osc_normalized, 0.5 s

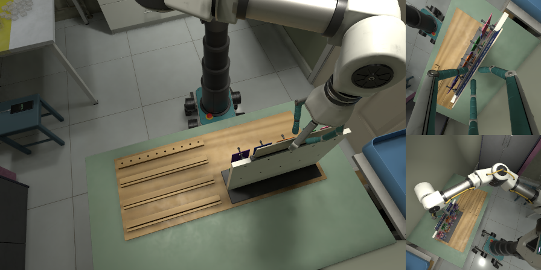R 624 107 336, -4 -1 -100, 99 16 -4, 30, tips 0 -21 200, 18 11 200, -18 11 200. Base. Camera 851 -149 889, -44 3 -90, 13 99 -4

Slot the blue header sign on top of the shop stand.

[-0.122, -0.016, 0.271, 0.000, 0.000, 0.000, 0.18, 0.000, -0.110, 0.000, 0.085, 0.049, 0.000, -0.094, 0.047, 0.000, 0.000, 0.000, 0.000]
